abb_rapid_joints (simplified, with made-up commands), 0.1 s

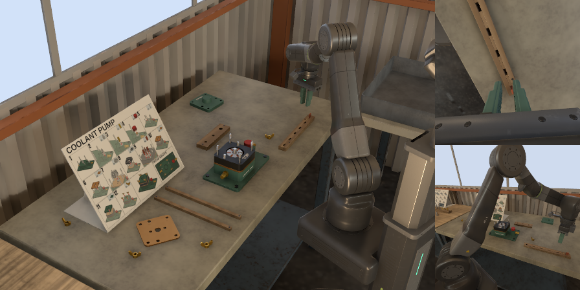R joints 26 42 70 0 68 -119, 539 -307 113, 0 1 -100, 100 4 0, 18. Torso joints 444. Base. Camera -678 1226 1169, 63 -55 -55, -65 -76 1
MoveAbsJ [26.2,41.7,70.1,0.4,68.4,-118.7], v10, fine, tool0;
g_MoveTo 17.5;
Set_torso [443.8];
Set_base [0.0,0.0,0.0];

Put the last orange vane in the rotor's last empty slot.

MoveAbsJ [29.0,45.8,66.8,0.3,67.2,-130.7], v300, fine, tool0;
Set_base [-0.2,-0.1,0.0];
